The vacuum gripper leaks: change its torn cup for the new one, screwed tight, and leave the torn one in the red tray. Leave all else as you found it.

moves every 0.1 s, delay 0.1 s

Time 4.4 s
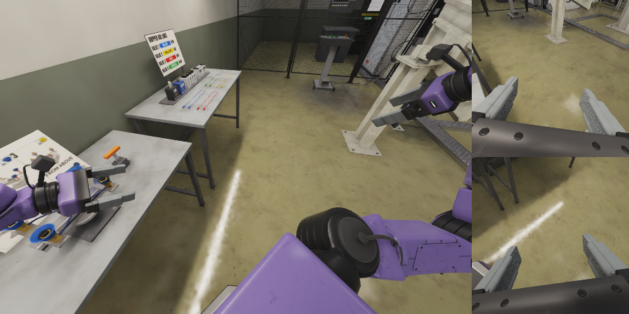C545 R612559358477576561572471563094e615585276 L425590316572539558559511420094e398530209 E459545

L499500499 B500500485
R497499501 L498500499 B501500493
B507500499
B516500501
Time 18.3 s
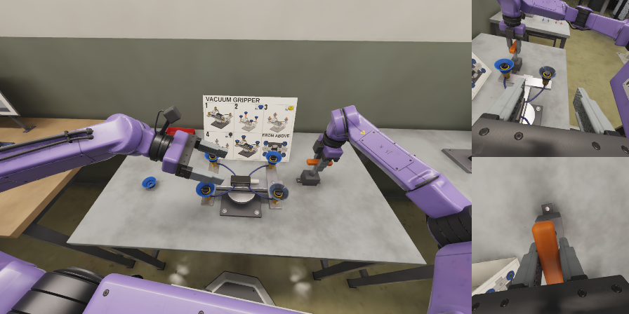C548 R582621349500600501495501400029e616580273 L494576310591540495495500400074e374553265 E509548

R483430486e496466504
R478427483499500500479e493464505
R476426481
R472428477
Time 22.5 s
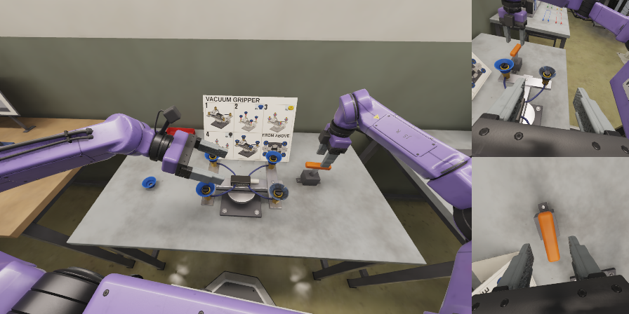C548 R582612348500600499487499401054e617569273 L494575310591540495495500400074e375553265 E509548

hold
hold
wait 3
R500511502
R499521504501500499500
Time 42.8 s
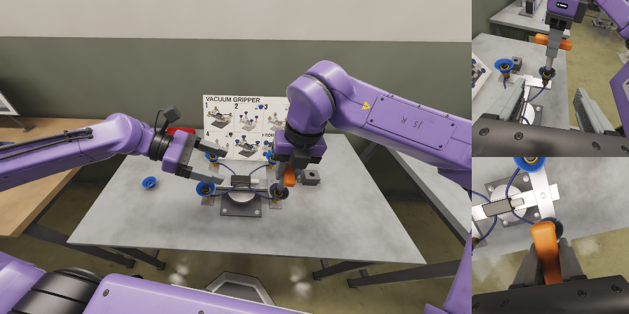C548 R533584309501600501599499489028e607549277 L494575310591540495495500400074e375553265 E509548

R500499500500416499500
R501499500500417499500
R501499500500421499500
R501496500500442500500
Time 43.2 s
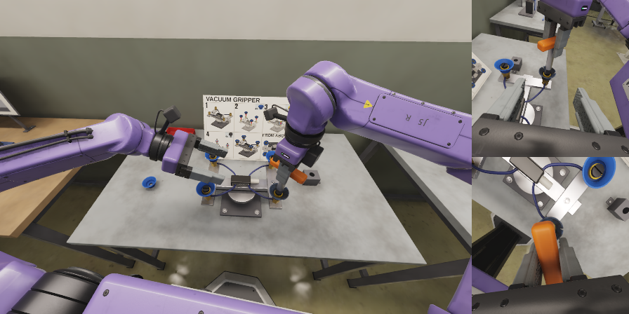C548 R533584309501600501562499579028e607546275 L494575310591540495495500400074e375553265 E509548

R500493500501466500500
R500491500
R500490500500499500500
R500493500500523500500
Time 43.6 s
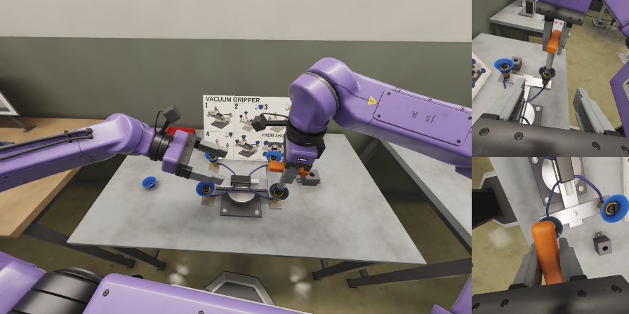C548 R533582309500600502516498599028e608544273 L494575310591540495495500400074e375553265 E509548

R500496500500549500500
R500498500500569500500e499507506
R500499499500579501500
R500499500500581501500
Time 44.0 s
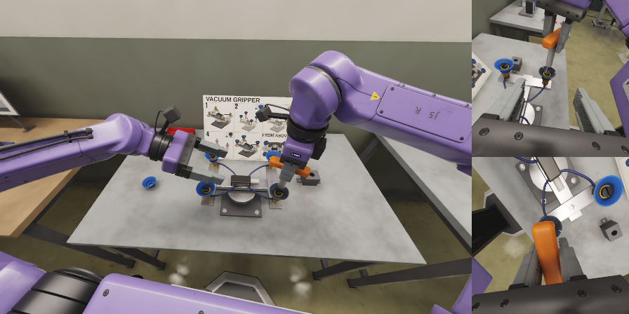C548 R533581309501600502551498586028e607544274 L494575310591540495495500400074e375553265 E509548

R500500499500583500500
R500500499500583500500
R500500499500583500500
R499500500500583500500e499513507
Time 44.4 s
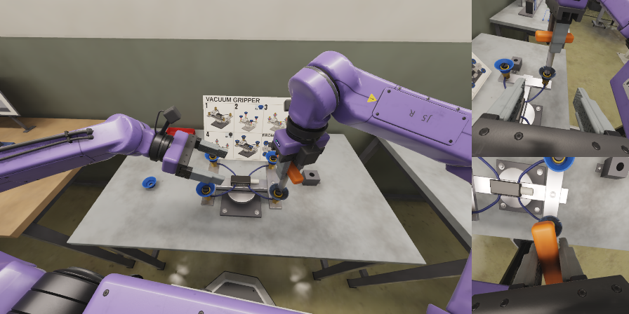C548 R533581309501600501599499515028e607547276 L494576310591540495495500400074e375553265 E509548

R499500500500583501500
R499500500500583501500
R500500500500584500500
R500499500500584500500
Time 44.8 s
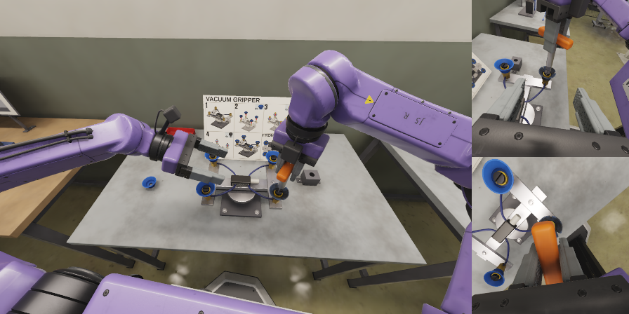C548 R533581309501600500574500432028e606551278 L494575310591540495495500400074e375553265 E509548

R500499500500579500500
R500500500500558500500
R500500500500534500500
hold
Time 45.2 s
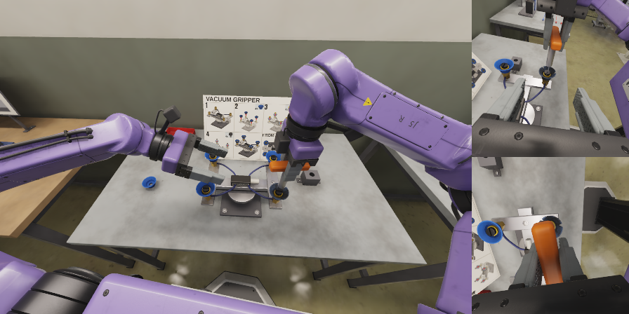C548 R533580309500600500498500400028e606555280 L494575310591540495495500400074e375553265 E509548

hold
hold
hold
R500502499500503501500
R499504500500505501500
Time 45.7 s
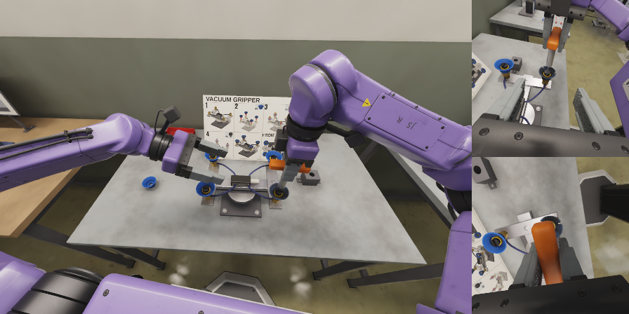C548 R533581309500600500486500401028e606555280 L494575310591540495495500400074e375553265 E509548

R499507500500506501500
R500509500499500500500
R500507500500477500500
R500504500500451500500
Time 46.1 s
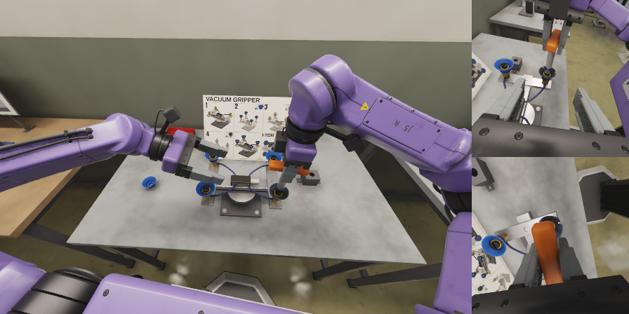C548 R532582309499600499481499402028e606557281 L494575310591540495495500400074e375553265 E509548

R500501499500431500500e501490496
R500500499500421500500
R500500499500418500500
R500500499500417500500
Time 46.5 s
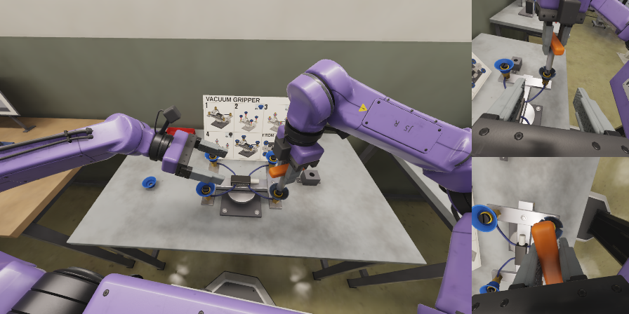C548 R533584309500600499540499408028e606555280 L494575310591540495495500400074e375553265 E509548

R501499500501417500500
R501499500501417500500
R501499500501417500500
R500499500501417500500
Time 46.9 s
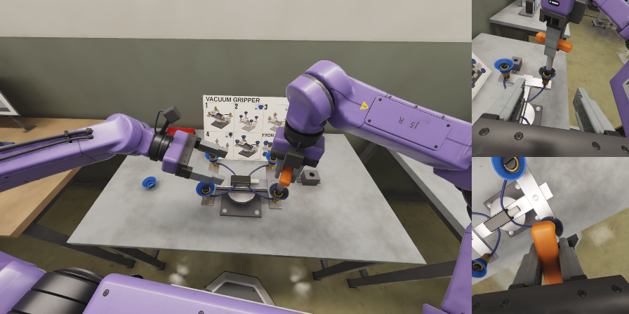C548 R533584309501600500596499474028e607550277 L494575310591540495495500400074e375553265 E509548

R500499500500416500500e501492495
R500499500500416500500
R500499500500416500500
R500498500500421501500
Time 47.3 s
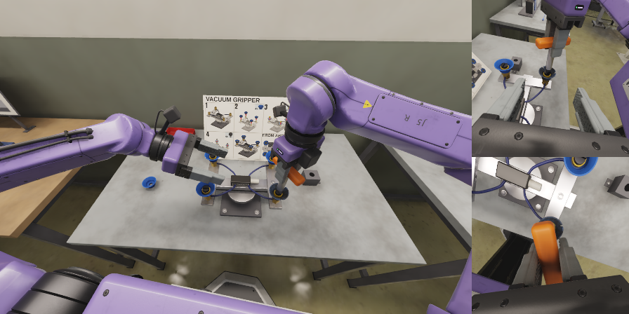C548 R533584309501600501587499549028e607547275 L494575310591540495495500400074e375553265 E509548

R500496500500442501500
R499493500500466500500
R499491500
R500491500500499500500
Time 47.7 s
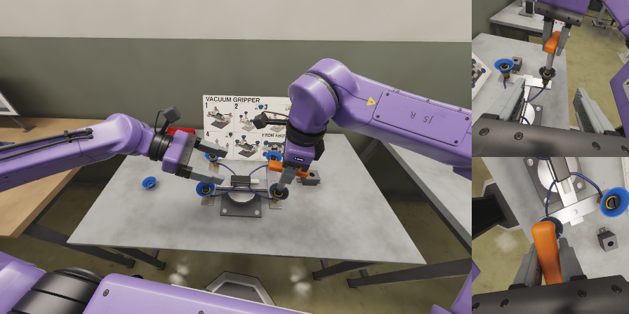C548 R533583309500600501524499597028e607545274 L494575310591540495495500400074e375553265 E509548

R500493500500523500500
R500496500500549500500
R500498499500569500500e499507505
R500499499500579500500
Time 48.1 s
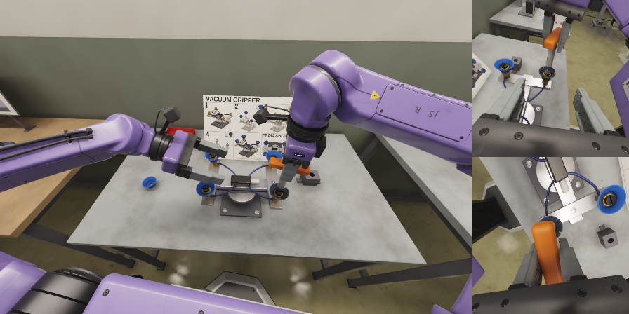C548 R533580309500600501538499592028e607544274 L494575310591540495495500400074e375553265 E509548

R500499499500581500500
R500500499499583500500
R500499500500583500500
R500500500500583500500e498512508
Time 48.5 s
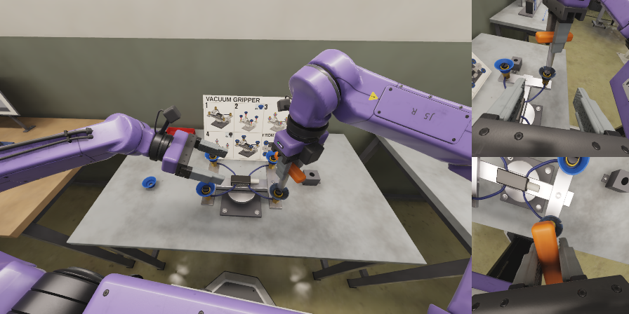C548 R533580309500600500595500532028e607546275 L494575310591540495495500400074e375553265 E509548

R500499500500583500500
R500500500499583500500
R500500500499583500500
R499500500499584500500
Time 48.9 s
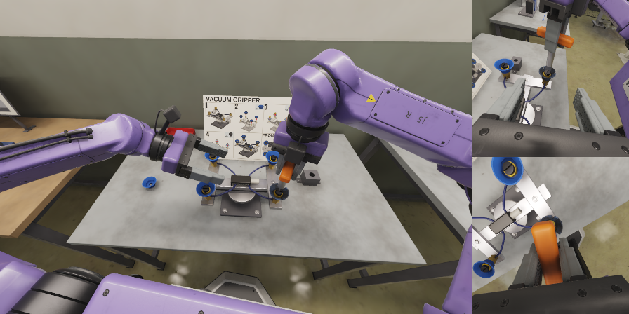C548 R533580309500600500584500446028e606550278 L494575310591540495495500400074e375553265 E509548

R499500499500584500500
R499499500500580500500
R500500500500558500500
R500500500499534500500
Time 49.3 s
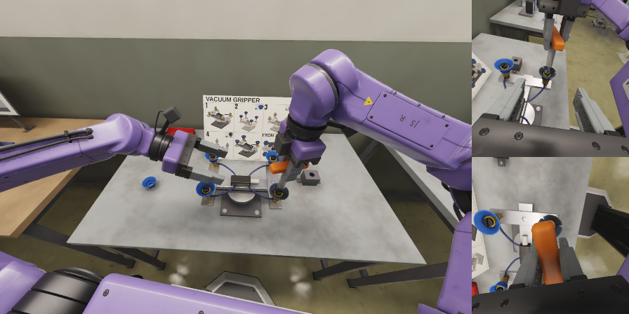C548 R533580309500600500511500401028e606554280 L494575310591540495495500400074e375553265 E509548

hold
hold
hold
hold
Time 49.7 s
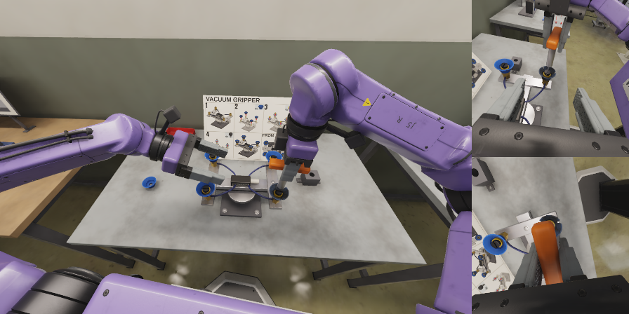C548 R532580309499600499481499402028e606556281 L494575310591540495495500400074e375553265 E509548

R501502500501502500500
R501505500501504499500
R501508500
R500509500500498499500
R500507500500476500500
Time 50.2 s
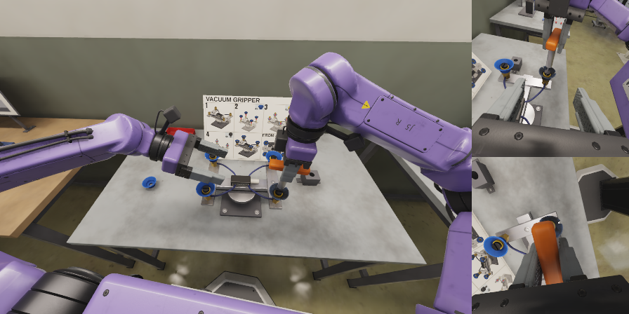C548 R533582309500600500478500402028e606556281 L494575310591540495495500400074e375553265 E509548

R500504500500451500500
R500501500500431500500
R500500499500422500500e502488494
R500499499500419499500
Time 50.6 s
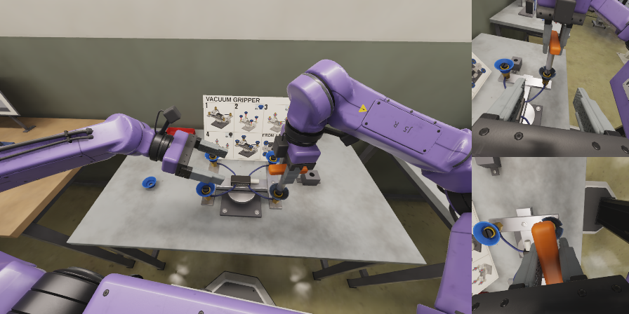C548 R533584309500600499517499401028e606555280 L494575310591540495495500400074e375553265 E509548

R500499499500417499500
R501499500500417499500
R501499500500416500500
R501499500500417500500
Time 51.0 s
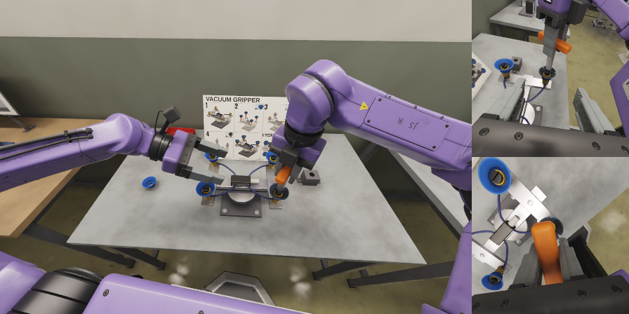C548 R533583309501600500587499450028e607551278 L494575310591540495495500400074e375553265 E509548

R501499500500416500500e502491494
R501499500500417499500
R500499500500416499500
R500499500500416499500
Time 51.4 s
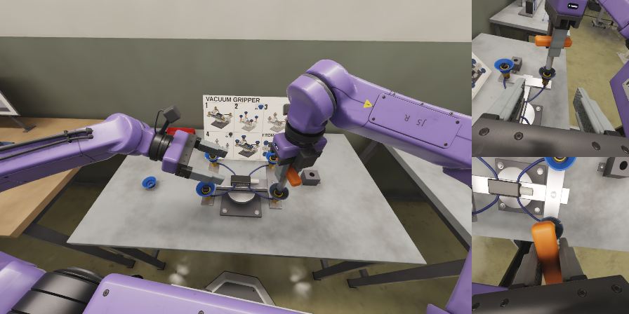C548 R533583309501600501593499536028e607548276 L494575310591540495495500400074e375553265 E509548

R500499500500420499500
R501496500500441500500
R501494500500466500500
R500491500
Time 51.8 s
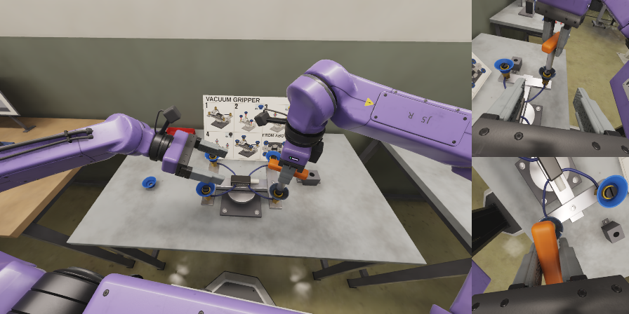C548 R533583309501600501542499591028e607545274 L494575310591540495495500400074e375553265 E509548

R500490500500500500500
R500492500500524500500
R500495500500549500500e499504504
R500498499500569500500e499508506
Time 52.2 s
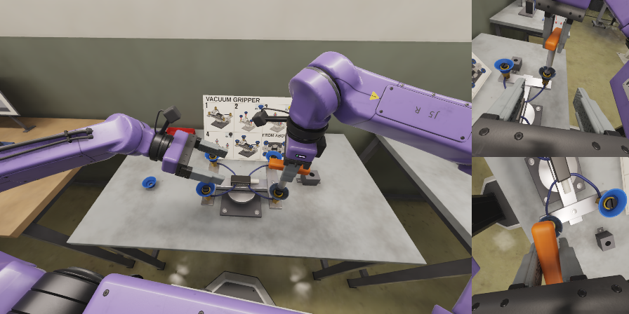C548 R533581309500600501528499596028e607543273 L494575310591540495495500400074e375553265 E509548

R500500499500578500500
R500500499500581500500
R500500500500583500500
R499499499500583500500
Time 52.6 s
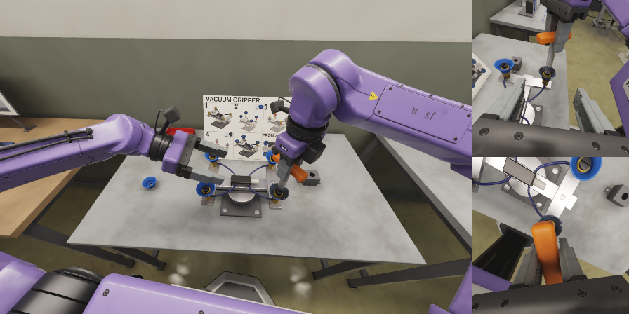C548 R533580309501600501587499549028e607546275 L494575310591540495495500400074e375553265 E509548

R499500500501583500500
R500500500500583500500e498513508
R500500500501584500500
R500500500500584500500
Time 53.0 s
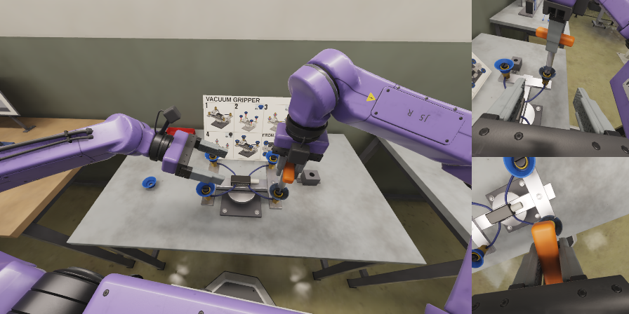C548 R533580309501600500593499463028e606548277 L494575310591540495495500400074e375553265 E509548

R500500499500584500500
R499500500500583500500
R499499500500579500500
R500500500500558500500
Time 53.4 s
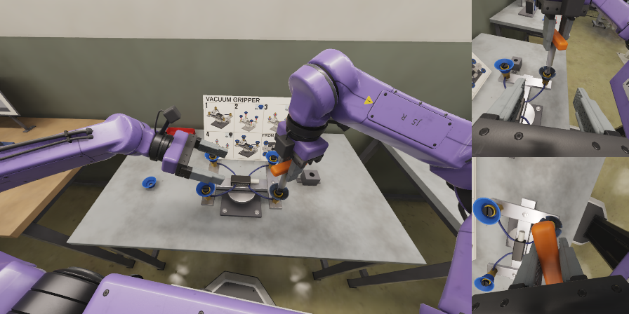C548 R533580309501600500529500404028e606553279 L494575310591540495495500400074e375553265 E509548

R500499500500534500500
hold
hold
hold
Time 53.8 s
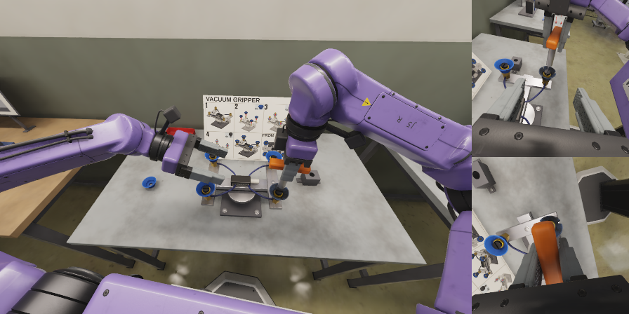C548 R533580309500600499480500402028e605555280 L494575310591540495495500400074e375553265 E509548

R500500500500501500500
hold
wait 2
R500502500500502501500
R500504500500504501500
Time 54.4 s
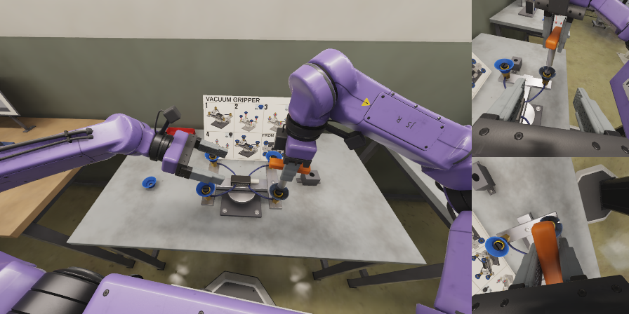C548 R533580309500600499477500403028e605555281 L494575310591540495495500400074e375553265 E509548

R500508500
R500509500500498501500
R500507499500476500500
R500504499500451500500
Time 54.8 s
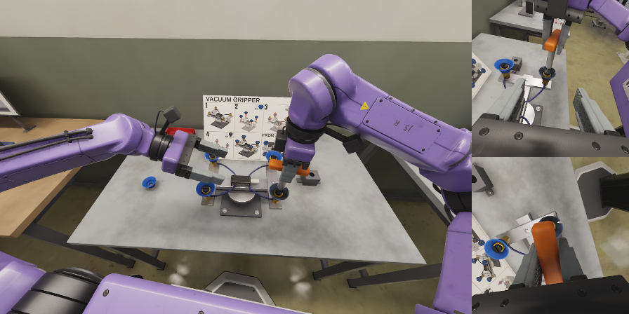C548 R533582309499600499475499403028e606557281 L494575310591540495495500400074e375553265 E509548

R500501499500431500500
R500501499500422500500
R501499499500418500500e501487494
R501499499501417500500
